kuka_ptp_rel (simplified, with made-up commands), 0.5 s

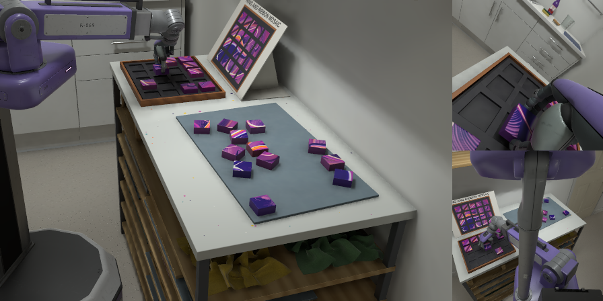R joints -45 82 40 37 -75 -83, 343 455 65, 0 0 -100, -52 85 0, 45, tips 16 16 122, 24 75 123, 6 75 123, -8 28 64, -17 30 56. Torso joints 695. Base. Camera 916 -1380 827, -15 85 -50, 98 20 5

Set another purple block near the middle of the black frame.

PTP_REL {A1 0.04, A2 -0.15, A3 0.7, A4 0.03, A5 0.09, A6 -0.13}
GRIP(29.5)
SET_thumb({thumb_x -1.0, thumb_y 0.1, thumb_z 0.0})
